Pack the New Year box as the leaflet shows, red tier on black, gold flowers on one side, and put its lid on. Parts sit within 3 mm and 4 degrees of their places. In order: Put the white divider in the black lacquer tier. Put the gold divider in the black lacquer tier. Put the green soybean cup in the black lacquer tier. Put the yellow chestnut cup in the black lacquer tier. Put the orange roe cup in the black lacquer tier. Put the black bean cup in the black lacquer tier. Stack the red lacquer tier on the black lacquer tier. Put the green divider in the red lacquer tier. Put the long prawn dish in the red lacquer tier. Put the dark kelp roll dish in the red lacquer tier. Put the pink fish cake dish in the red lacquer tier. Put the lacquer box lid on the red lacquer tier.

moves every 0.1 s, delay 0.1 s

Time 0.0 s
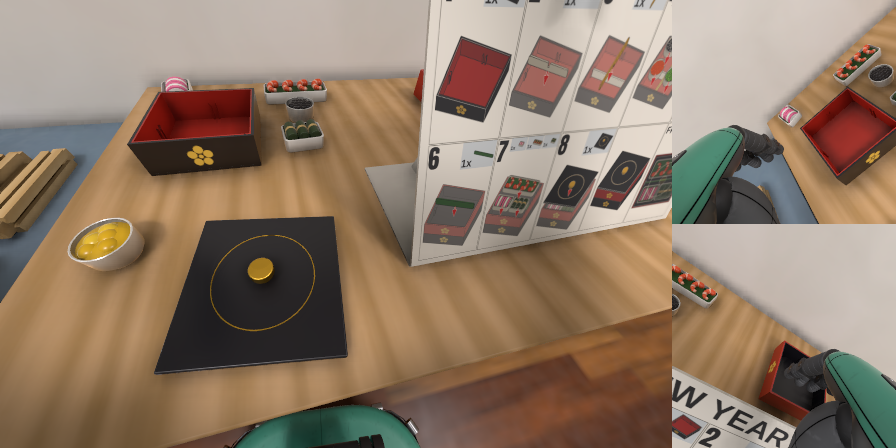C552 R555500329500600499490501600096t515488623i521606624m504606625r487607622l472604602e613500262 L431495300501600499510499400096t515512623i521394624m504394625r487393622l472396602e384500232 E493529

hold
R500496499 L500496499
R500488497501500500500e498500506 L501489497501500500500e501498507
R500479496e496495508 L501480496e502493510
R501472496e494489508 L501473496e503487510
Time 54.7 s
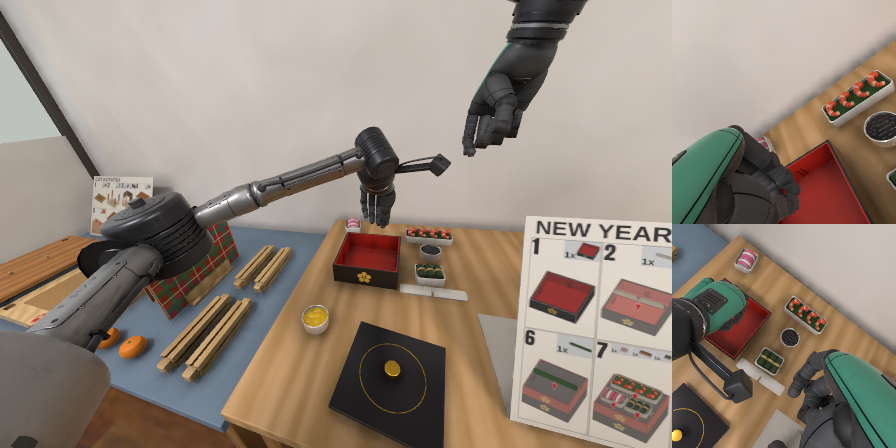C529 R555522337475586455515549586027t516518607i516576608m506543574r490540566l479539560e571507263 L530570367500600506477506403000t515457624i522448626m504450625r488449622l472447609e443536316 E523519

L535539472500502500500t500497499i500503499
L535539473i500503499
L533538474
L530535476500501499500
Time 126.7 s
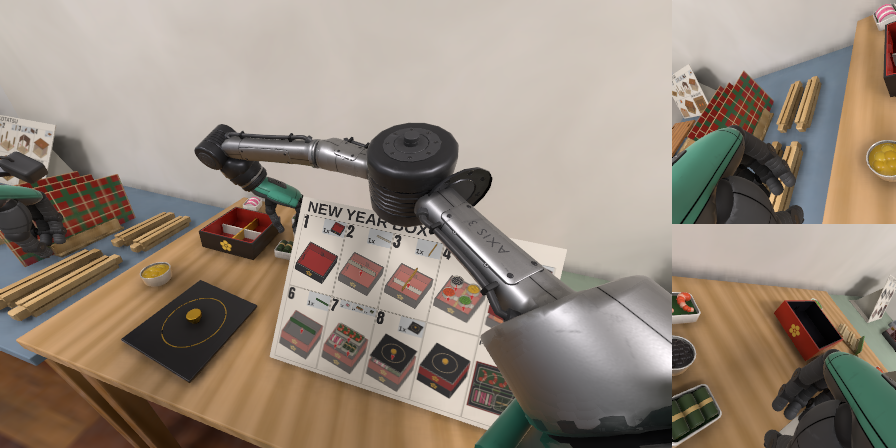C530 R481572366509600502595491530018t515530624i520563626m504563626r487563621l472566609e525518316 L386567329499600508541508409018t515469624i521436626m504437625r488436622l473434609e387537219 E469521

B494486507
B496492504
hold
hold
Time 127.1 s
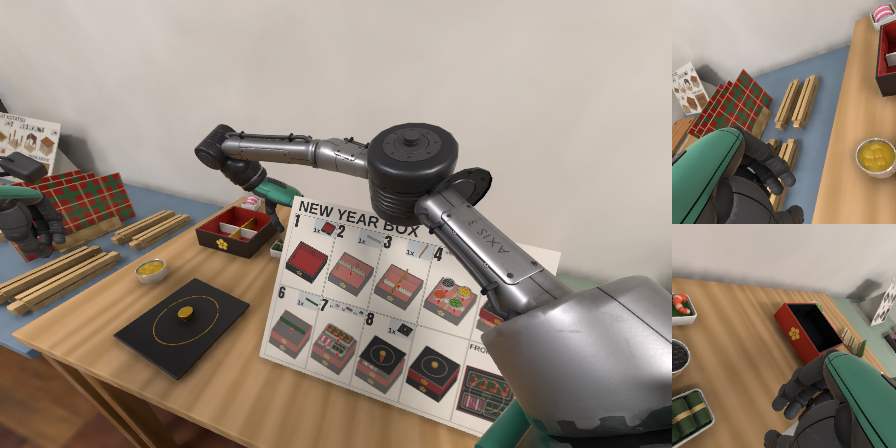C530 R481572366509600502595491530018t515530624i520563626m504563626r487563621l472566609e525518316 L386567329499600508541508409018t515469624i521436626m504437625r488436622l473434609e387537219 E469521

hold
hold
hold
hold
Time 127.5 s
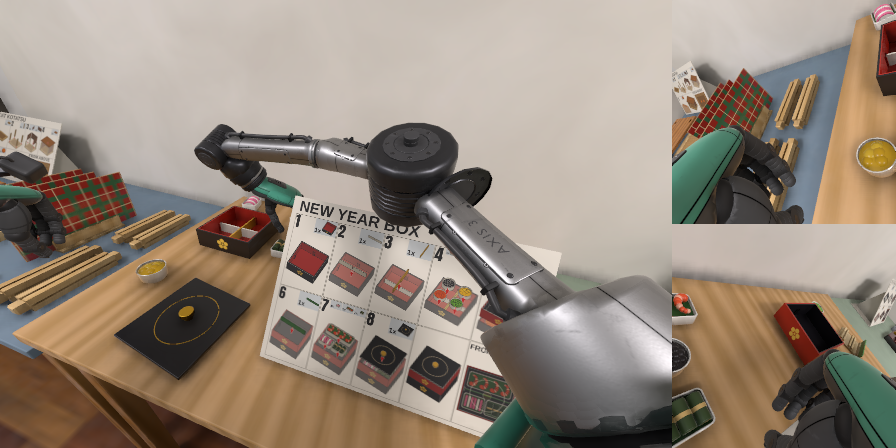C530 R481572366509600502595491530018t515530624i520563626m504563626r487563621l472566609e526518316 L386567329499600508541508409018t515469624i521436626m504437625r488436622l473434609e387537219 E469521

Rt500496501i500505501m500498498
Rt500484502i499519502m501487487r501491494l502496499
Rt500470501i497532500m501482470r502478477l506481489
Rt500467499i495532498m502483461r502478459l507474472
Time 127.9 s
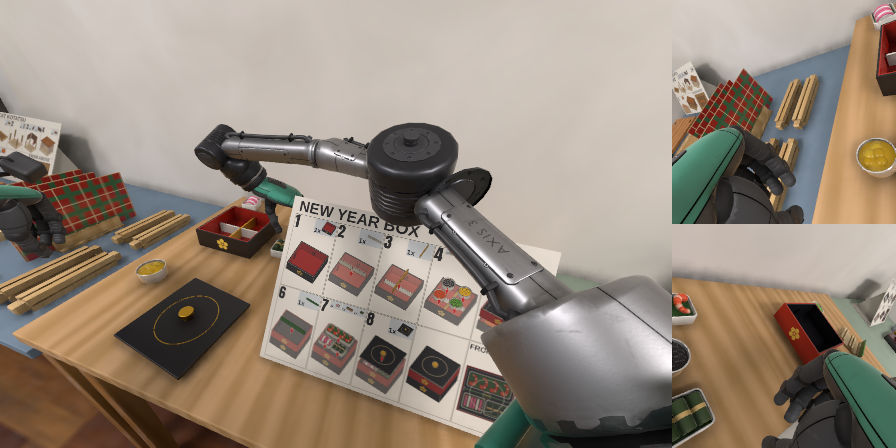C530 R481572366509600502595491530036t515515626i519582628m505549610r489552612l475559606e526518316 L386567329499600508541508409018t515469624i521436626m504437625r488436622l473434609e387537219 E469521

Rt500473497i496523496m501495469r502488454l505480461
Rm501499483r500499474l502492467
Rm500499493r500501488l500499483
Rm500500495r500501496l500500494
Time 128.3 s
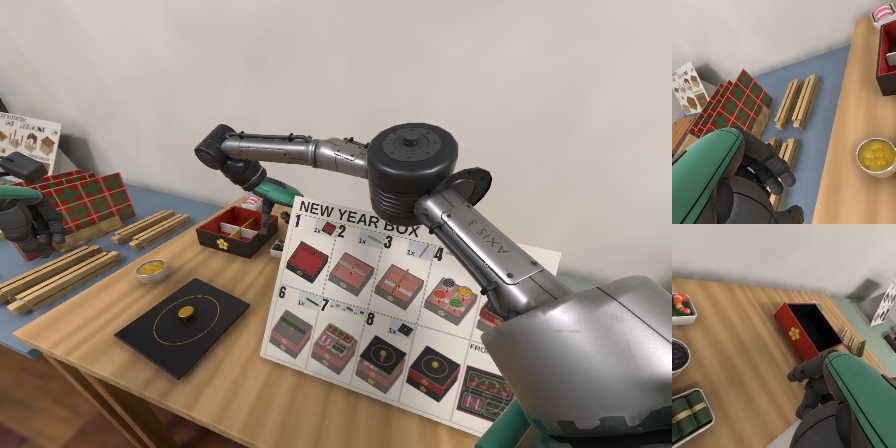C530 R481572366509600502595491530070t515489623i515605624m506543579r490540570l479538566e526518316 L386567329499600508541508409018t515469624i521436626m504437625r488436622l473434609e387537219 E469521

Rm500501496r500500498
Rr500500498l501500498
Rr500500499
Rl500500498
hold
Rl500500499
Rl500501499
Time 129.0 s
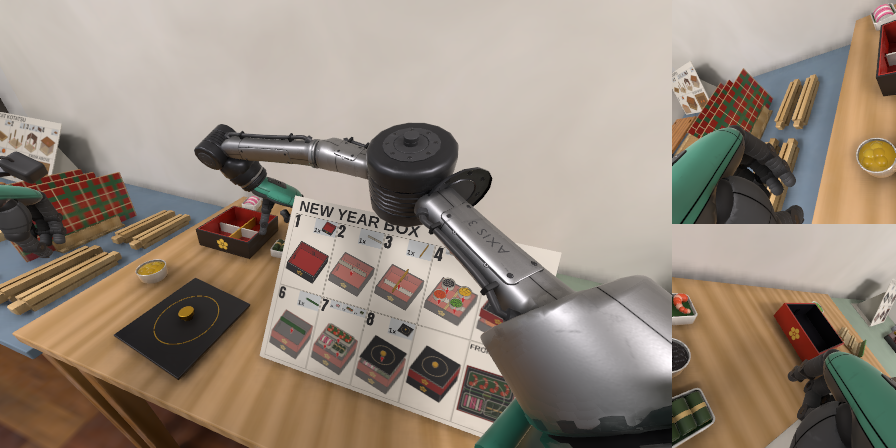C530 R481572366509600502595491530071t515488623i515605624m506544574r490540566l478539560e526518316 L386567329499600508541508409018t515469624i521436626m504437625r488436622l473434609e387537219 E469521

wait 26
R510497501500497500500t500507502i500498501e512491502
R521495503499494500500t500513501i499492501e524484504
R536491506499491499500t500514501i499489501e540480505
R546490508498489499500t500504500i500493501e549483506
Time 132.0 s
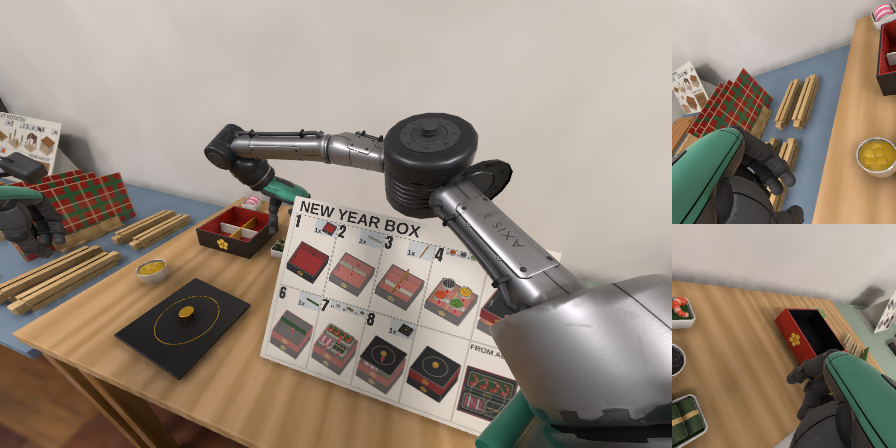C530 R488571367510600502592490537055t515500625i515597625m506544574r490540566l478539560e534514317 L386567329499600508541508409018t515469624i521436626m504437625r488436622l473434609e387537219 E469521

R553489509497486499500t500503501i500493501m500500499l500500499e557485504
R554488510497485499500t500502500i500498500m501500500e559486499
R555487509498485498500i500499500m501500500
R555487508498486498500t500508500i500494501m500500498r500500498l501500498
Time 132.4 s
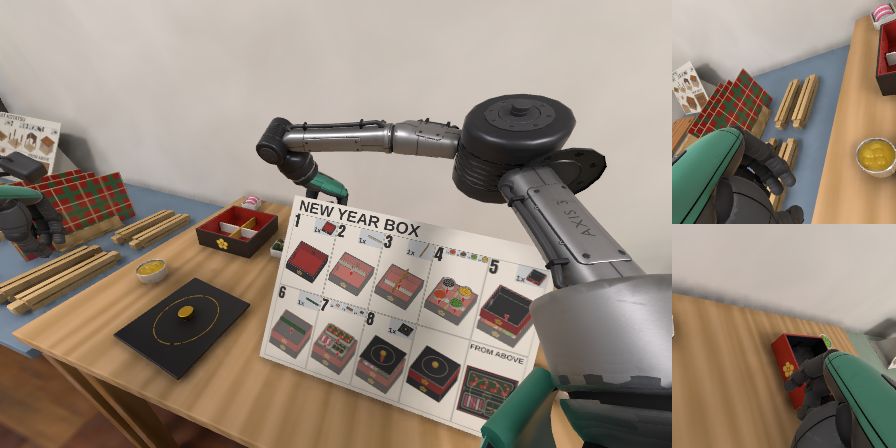C530 R510566371511599500583491555049t515503625i515592626m507544574r490540566l478539559e558508317 L386567329499600508541508409018t515469624i521436626m504437625r488436622l473434609e387537219 E469521

R556487509498486498500t501515500i501485501m499500497r500500497l501500497
R556488510498486498500t501517500i501483500m499500497r500500497
R555488510498485498500t500494499i500507498m500500502r500500502l500500502
R555488509497485498500t499497500i499502499r500500502l500500502
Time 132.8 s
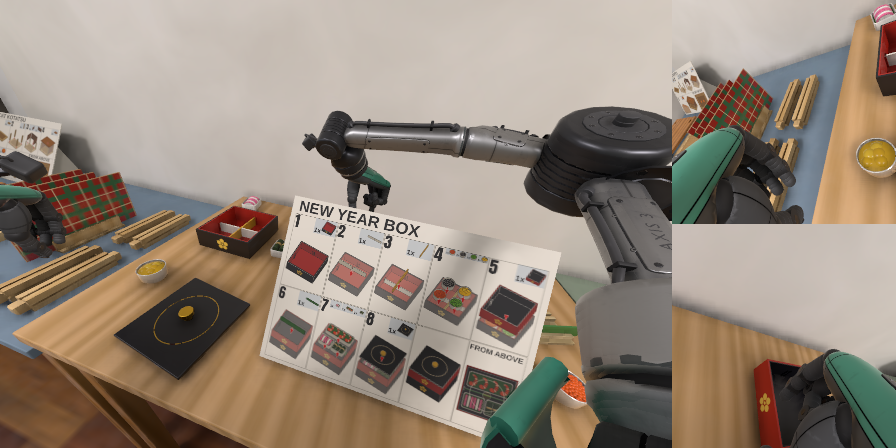C530 R532561374513599499570491571030t516516625i516579626m506544572r490540564l479539557e581510312 L386567329499600508541508409018t515469624i521436626m504437625r488436622l473434609e387537219 E469521

R555488509498485498500t499491499i499507499r500500502
R555488509498486498500t500493500i500505500r500500501l500500501e545530481
R555488509498486498500
R556488509498486498500
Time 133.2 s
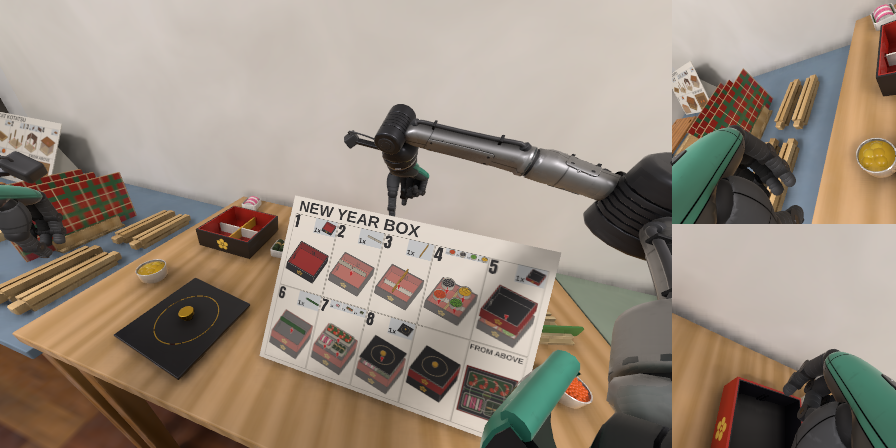C530 R551557378515599499556493582045t515506625i515588626m506544574r490540566l478539559e595517306 L386567329499600508541508409018t515469624i521436626m504437625r488436622l473434609e387537219 E469521

R556487509498485498500
R556487509498485498500
R556488509498486498500
R555489509498486498500
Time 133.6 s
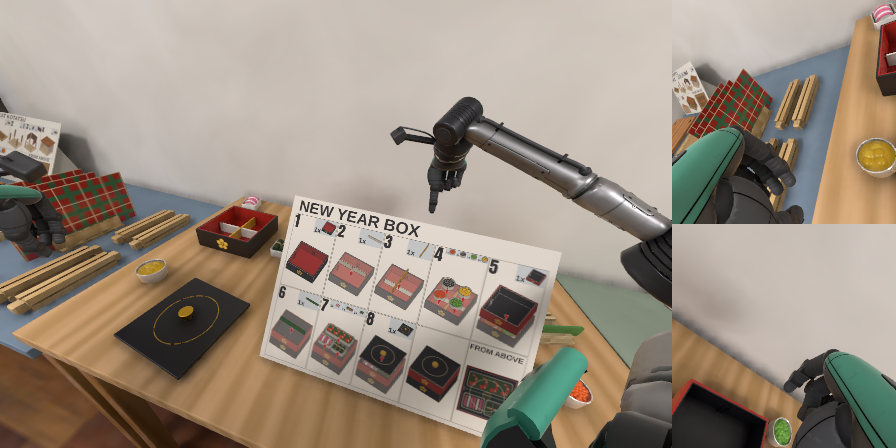C530 R576551382517599498536495593048t515503625i515590626m506544574r490540566l478539560e610531295 L386567329499600508541508409018t515469624i521436626m504437625r488436622l473434609e387537219 E469521

R555488509498485498500
R554489509498484498500
R550493508498484498500
R545499507498483497500
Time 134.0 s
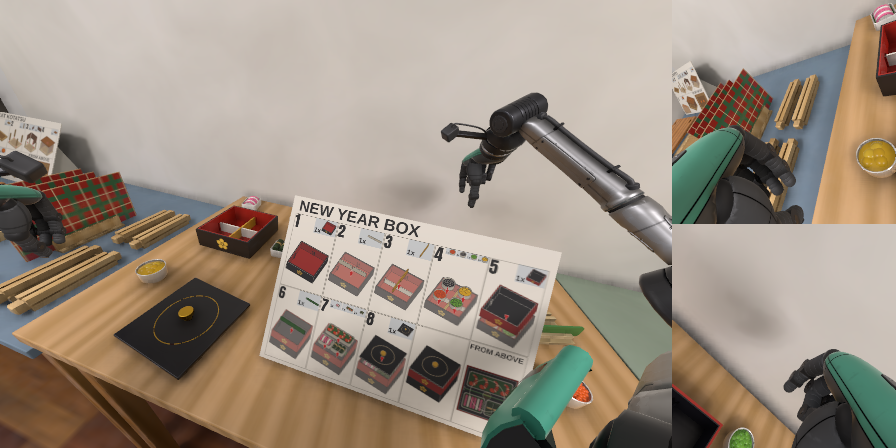C530 R595548385519598499518498598048t515503625i515590626m506544574r490540566l478539560e613536291 L386567329499600508541508409018t515469624i521436626m504437625r488436622l473434609e387537219 E469521

R540508506499483497500
R535518506499484497500
R528533504499485498500
R521545503499484497500
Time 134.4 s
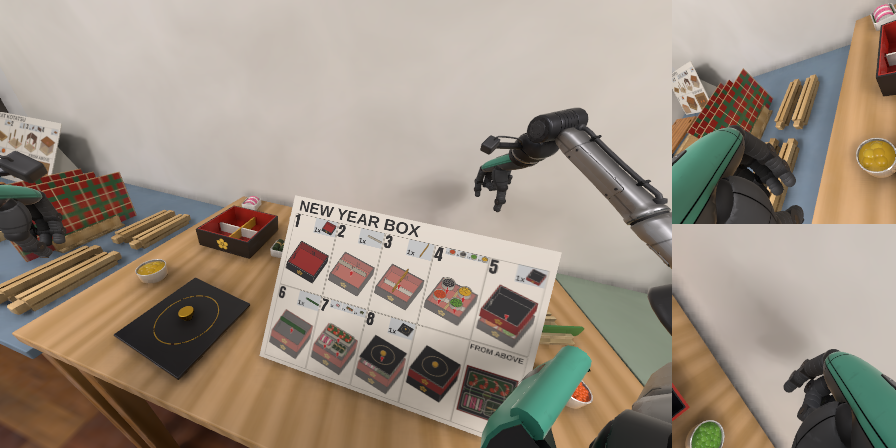C530 R610552387522598501495500600048t515503625i515590626m506544574r490540566l478539560e615540288 L386567329499600508541508409018t515469624i521436626m504437625r488436622l473434609e387537219 E469521

R512554501500484497500
R505556500500485497500
R500555499500486498500
R499550499500487498500
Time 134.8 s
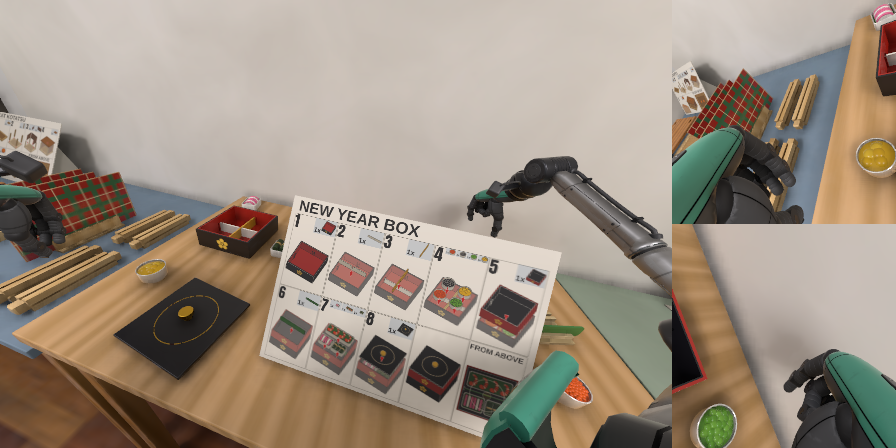C530 R615573388525597505474502597048t515503625i515590626m506544574r490540566l478539560e617546283 L386567329499600508541508409018t515469624i521436626m504437625r488436622l473434609e387537219 E469521

R499539500500490499500
R499527500500493500500e500508496
R500513500e500505497
R500504499501499500500e500504499
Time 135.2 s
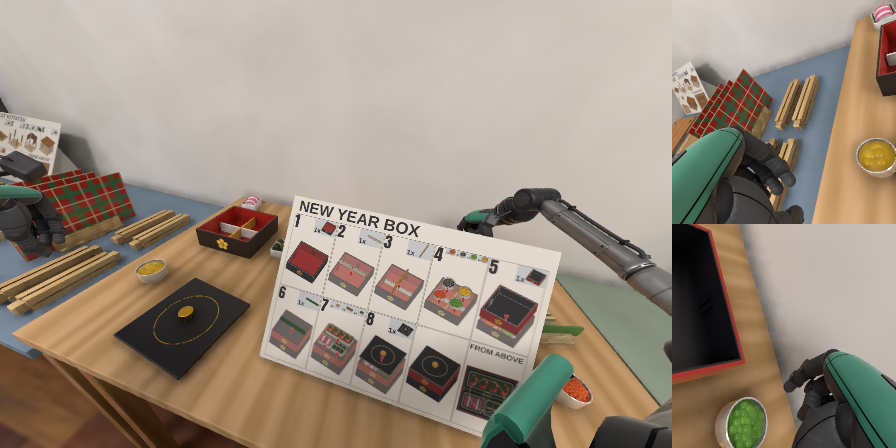C530 R615588388525596508462502592048t515503625i515590626m506544574r490540566l478539560e618550280 L386567329499600508541508409018t515469624i521436626m504437625r488436622l473434609e387537219 E469521

hold
hold
R500500500
R499503500
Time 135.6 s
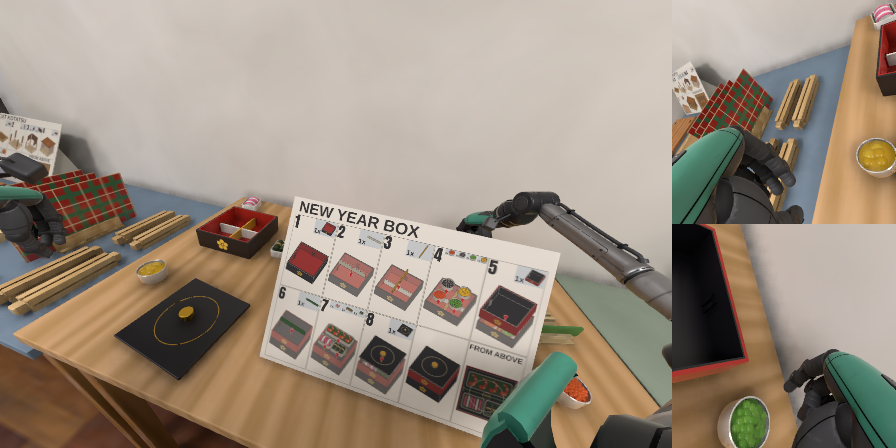C530 R615589388526596508462502592048t515503625i515590626m506544574r490540566l478539560e618550279 L386567329499600508541508409018t515469624i521436626m504437625r488436622l473434609e387537219 E469521

R498508499500499501500
R498515498501499502500
R499521498501499501500
R500522498i500501500
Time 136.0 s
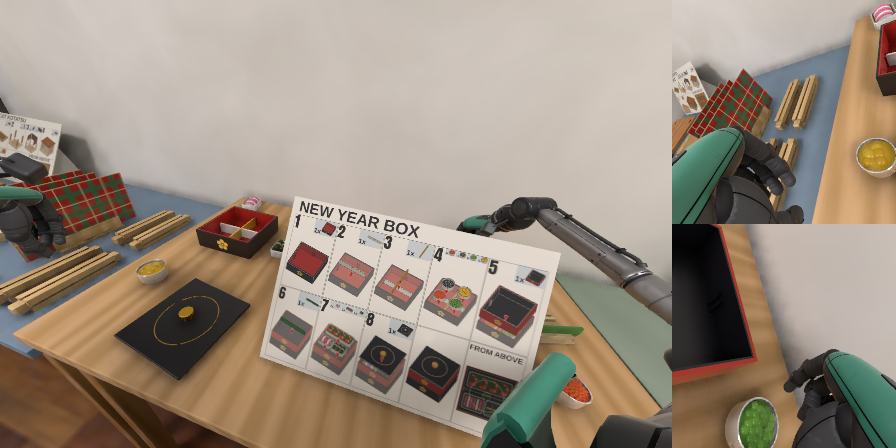C530 R614594388524597509461501592048t515503625i515590626m506544574r490540566l478539560e619551278 L386567329499600508541508409018t515469624i521436626m504437625r488436622l473434609e387537219 E469521

R500517499t500503500i500496500m500500499r500500499l501500499
R500510500t500501500i500499500m500500501r500501500l501500500
R500504500m500500501r500501500
Rt500506500i500495500m500500499r500500499l500500499
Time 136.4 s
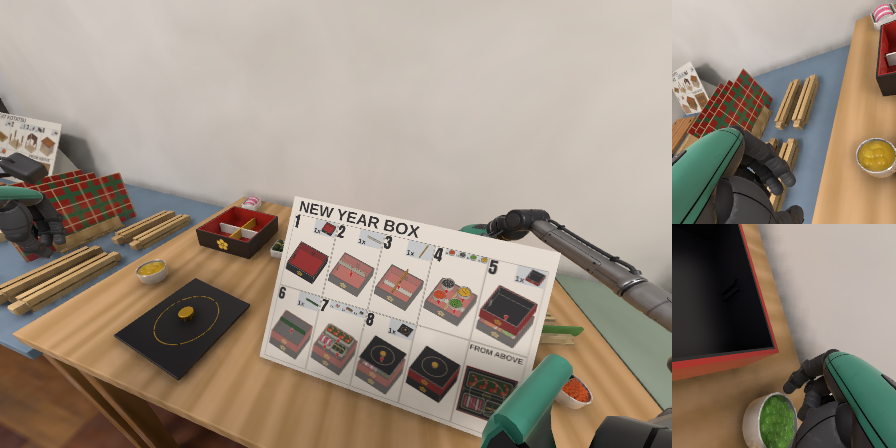C530 R614599388524597510461501592046t515505625i515588626m506544574r490540566l479539559e619552278 L386567329499600508541508409018t515469624i521436626m504437625r488436622l473434609e387537219 E469521

Rt500499500i500501500m500500499r500499500l500500501
Rt500504500i500496500m500500499r500500499l500500499
Rt500500499i500499500m500500501r500500501l500500501
Rt500506500i500493500
Rt500510500i500490500
Rt500506500i500494500
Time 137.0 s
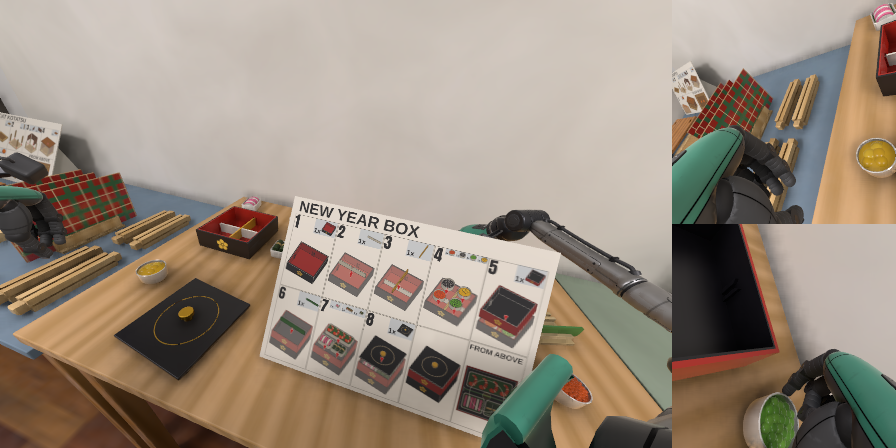C530 R614599388524597510461501592038t515510624i515582626m506544574r490540566l479539560e619552278 L386567329499600508541508409018t515469624i521436626m504437625r488436622l473434609e387537219 E469521

Ri500498500m500500499r500500499l500500499
Rt500507499i501494499m500500497r500500497l500500497
Rt500510499i501491499l501500497
Rm500500497r500500497
Rt501513499i501488499m500500497r500500497l501501497
Rm500500497r500500497
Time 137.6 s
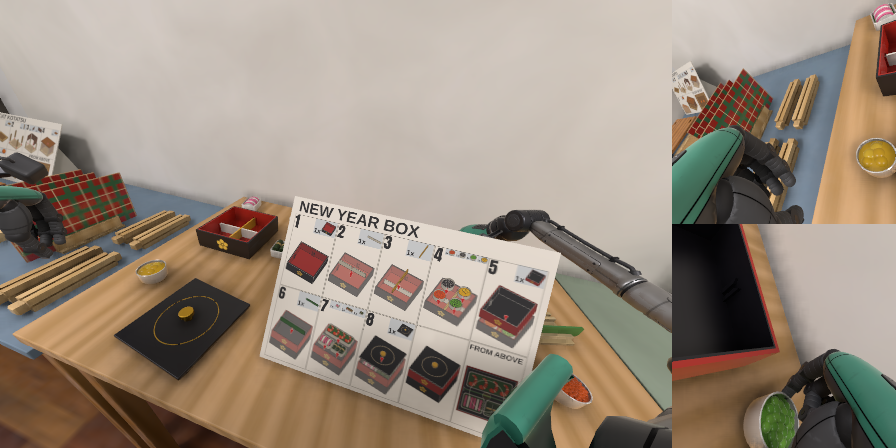C530 R614599388524597510461501592034t515513624i515580626m506544570r490540562l479539556e619552278 L386567329499600508541508409018t515469624i521436626m504437625r488436622l473434609e387537219 E469521

Rm500500497r500500497l500500498
Rm500500497r500500497l500500498
R500498500
R501490500i501487498m500500497r500501498l500501498
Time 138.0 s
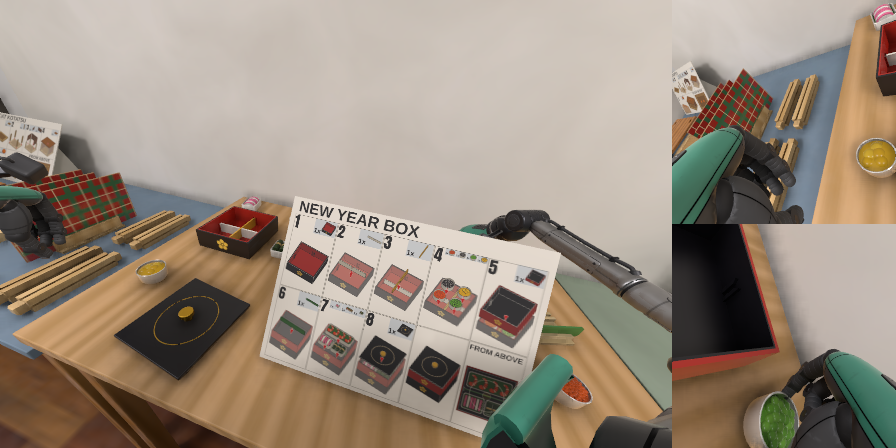C530 R614599388524597510461501592033t515514624i515580626m506544567r490540559l479540553e619551278 L386567329499600508541508409018t515469624i521436626m504437625r488436622l473434609e387537219 E469521

R504481500
R518475499
R535476498i500488499m500501498r499501499l500501499e499501502
R547482498e498501504
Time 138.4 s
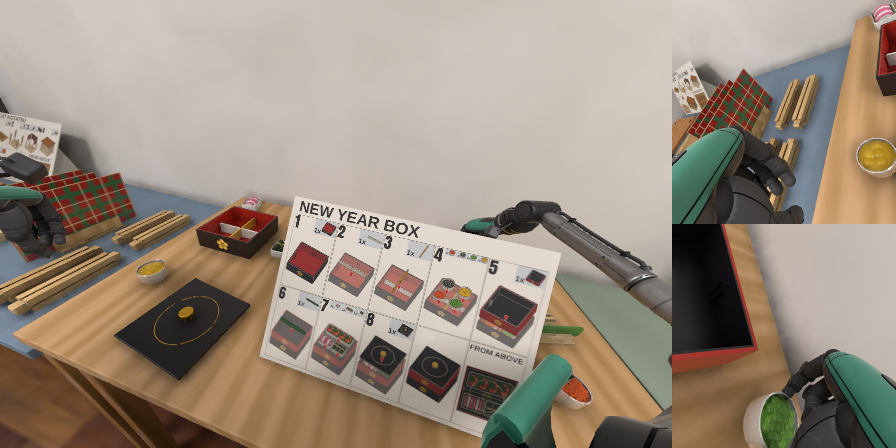C530 R619592387524597510461501592034t516513625i515580625m506544564r490541558l479541552e619551278 L386567329499600508541508409018t515469624i521436626m504437625r488436622l473434609e387537219 E469521

R548488498
R539493499i502488499r500501499
R526495499
R513497500
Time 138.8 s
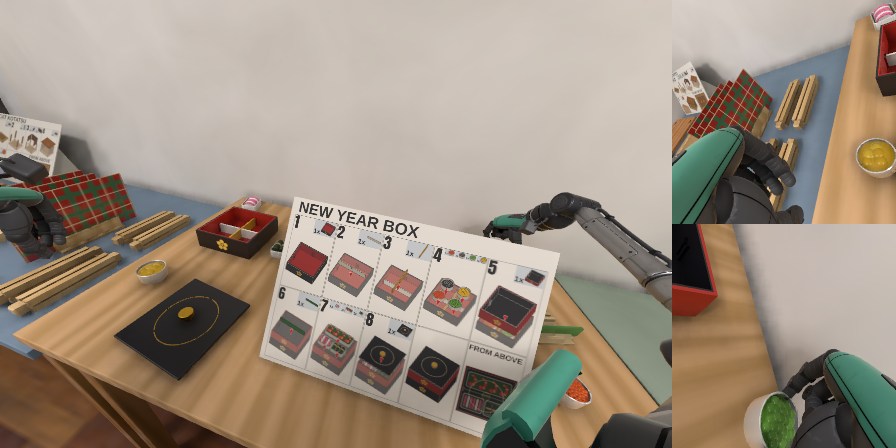C530 R635588387523597510460500592034t516513625i515580626m506545563r490542557l478542551e618550280 L386567329499600508541508409018t515469624i521436626m504437625r488436622l473434609e387537219 E469521

hold
hold
hold
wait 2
B503505496
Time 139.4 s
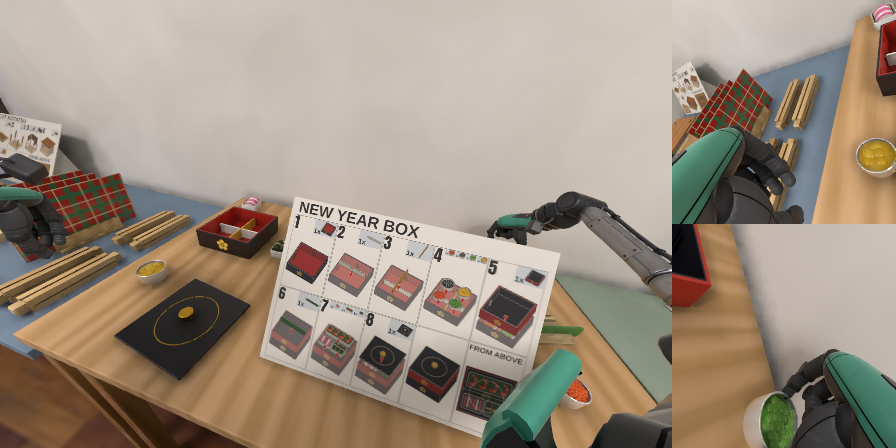C530 R637587387524597510461501592034t516513625i515580626m506545563r490542556l478542551e618549281 L386567329499600508541508409018t515469624i521436626m504437625r488436622l473434609e387537219 E469521

B510513488
B518523478
B525532469
B531540462
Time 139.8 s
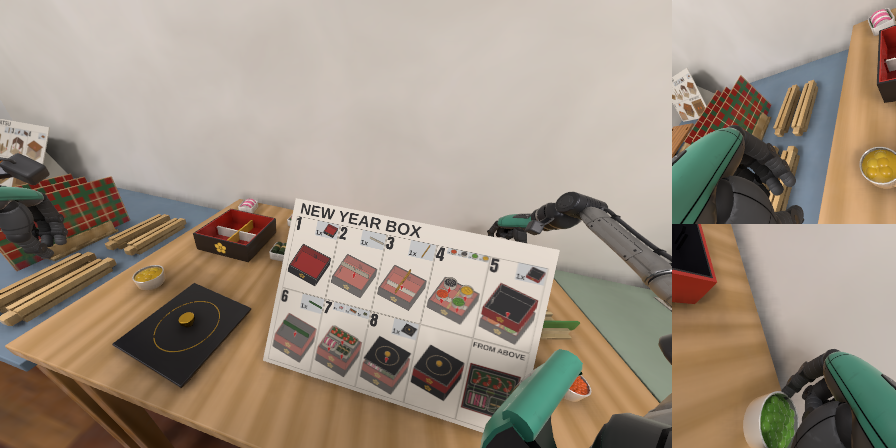C530 R637588387524597510461500592034t516513625i515580626m506545563r490542556l478542551e617549281 L386567329498600508541508409018t515469624i521436626m504437625r488436622l473434609e387537219 E469521

B536546456
B540551451
B543554447
R499499500 B544555446
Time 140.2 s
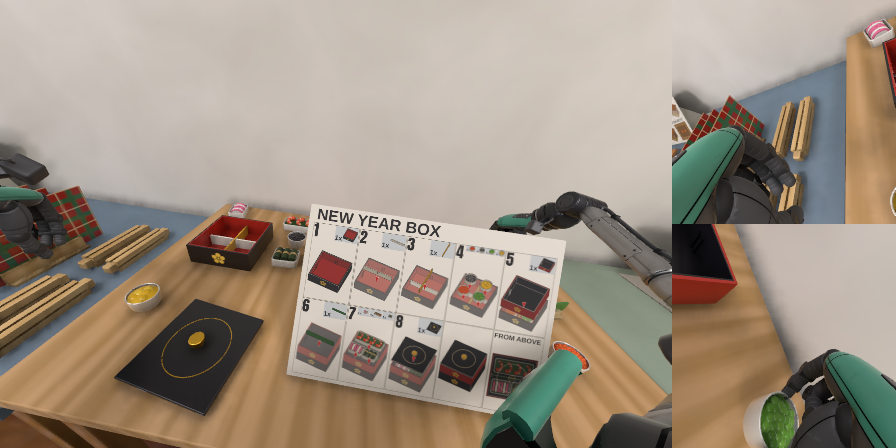C530 R637587387524597510461500592034t516513625i515580626m506545563r490542556l478542551e617550281 L386567329499600508541508409018t515469624i521436626m504437625r488436622l473434609e387537220 E469521

B543554447
B541552450
B538548454
B533542460
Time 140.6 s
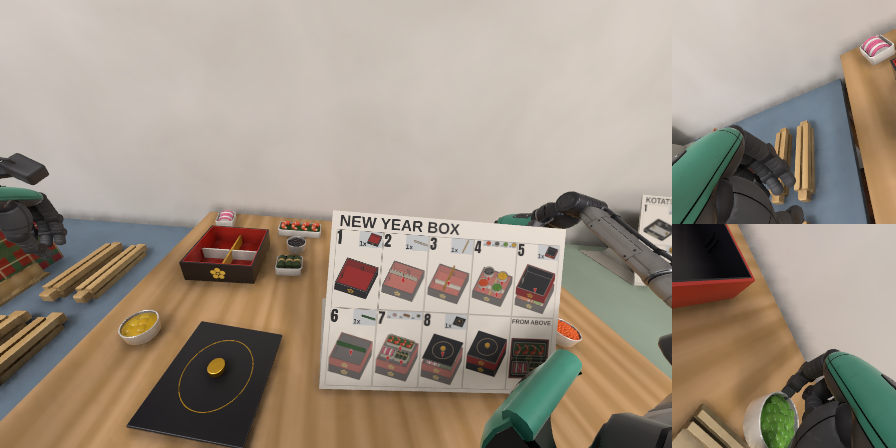C530 R638587387524597510461501592034t516513625i515580626m506545563r490542556l478542551e618550281 L386568329499600508541508409018t515469624i521436626m504437625r488436622l473434609e388537219 E469521

B527535466
B520526475
B512516485
hold
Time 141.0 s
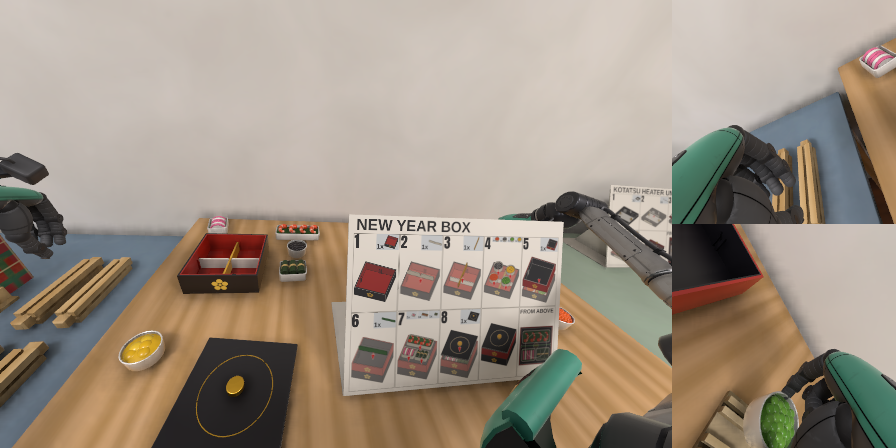C530 R638587387524597510461501592034t516513625i515580626m506545563r490542556l478542551e619549280 L386568329499600508541508409018t515469624i521436626m504437625r488436622l473434609e388537219 E469521

hold
hold
hold
hold
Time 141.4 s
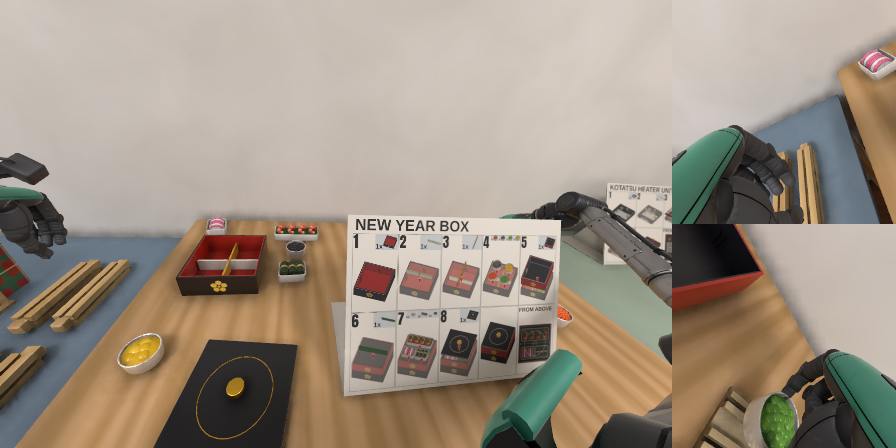C530 R637588387524597510461500592034t516513625i515580626m506545563r490542556l478542551e617550281 L386567329499600508541508409018t515469624i521436626m504437625r488436622l473434609e387537219 E469521

hold
hold
hold
R500489500500502500500
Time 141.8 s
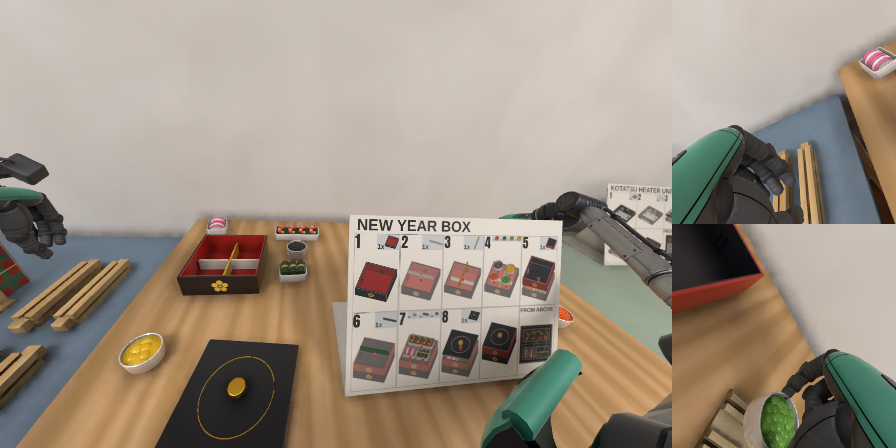C530 R637587387524597510461501592034t516513625i515580626m506545563r490542556l478542551e618549281 L386567329499600508541508409018t515469624i521436626m504437625r488436622l473434609e387537219 E469521

R498477499500503500500
R490462498500505500500
R482456496500507500500
R469461495500509500500
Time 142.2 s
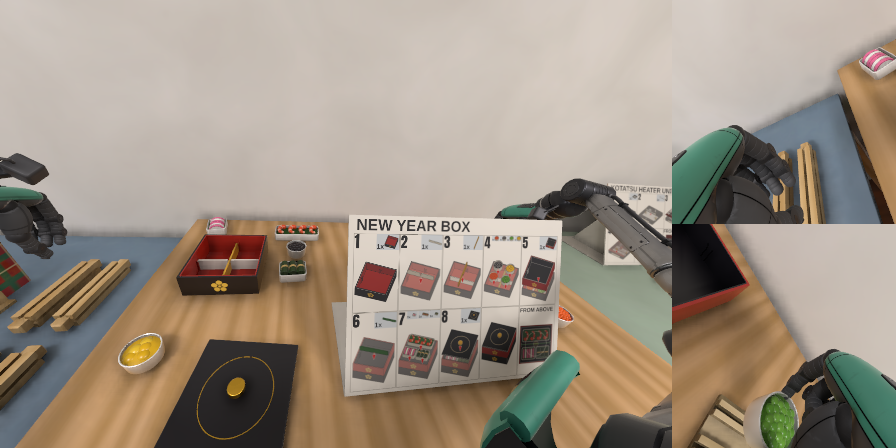C530 R635577386524597509465500594034t516513625i516580626m506545563r490542556l478542551e618548281 L386567329499600508541508409018t515469624i521436626m504437625r488436622l473434609e387537219 E469521

R458473493500510500500e501503497
R449487491500510500500e501507495
R445495490500510500500
R443501489499509500500
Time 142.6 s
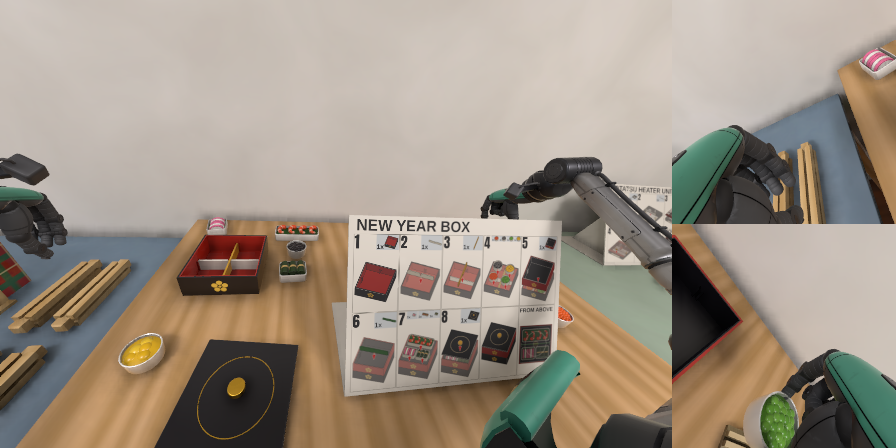C530 R618568383526596506478500598034t516513625i516580626m506545563r490542556l478542551e619549279 L386568329499600508541508409018t515469624i521436626m504437625r488436622l473434609e387537219 E469521

R441502489499509501500
R441502489499509501500
R441501490500508501500e495492513
R441501490500508501500
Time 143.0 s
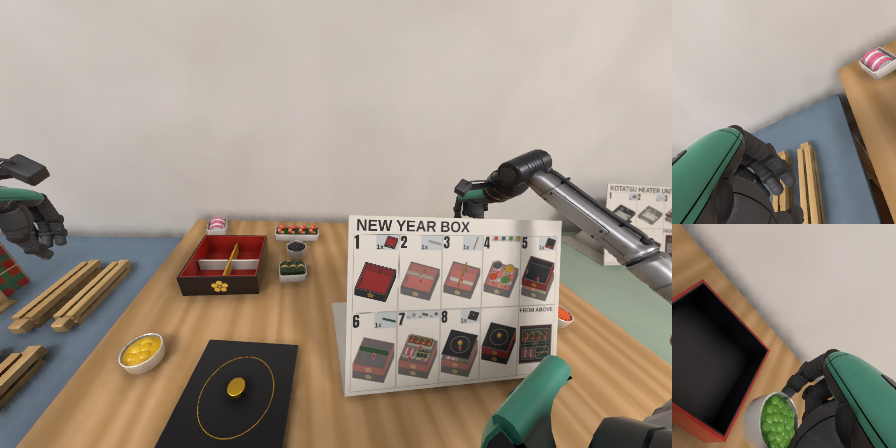C530 R595569379526596502491500600034t516513625i516580626m506545563r490542556l478542551e619548280 L386568329499600508541508409018t515469624i521436626m504437625r488436622l473434609e387537219 E469521

R441501490500508501500
R441502489499509500500
R442501489499509500500
R442501489500508501500
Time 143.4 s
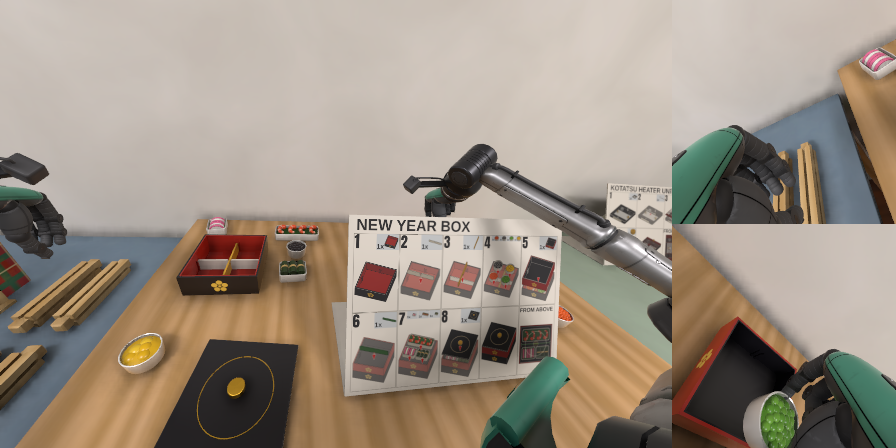C530 R569570374527596499504500600034t516513625i516580626m506545563r490542556l478542551e614539290 L386567329499600508541508409018t515469624i521436626m504437625r488436622l473434609e387537219 E469521

R441502489500508501500
R441502489499508501500e470471531
R441501490499509500500e464468533
R442500490500509500500e459468531
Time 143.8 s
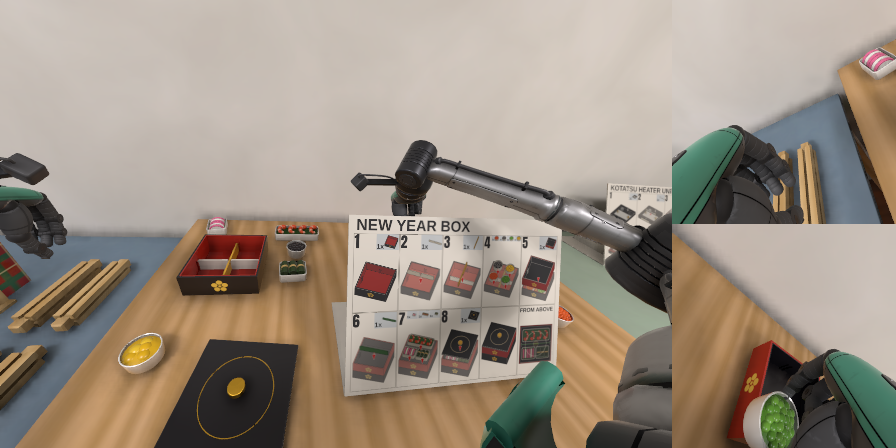C530 R546571370526596495516500599034t516514625i516580626m506545563r490542556l478542551e602528303 L386567329499600508541508409018t515469624i521436626m504437625r488436622l473434609e387537219 E469521

R442501489500508500500
R442501489500508501500
R442502489499508501500
R441501489500509501500e444485521
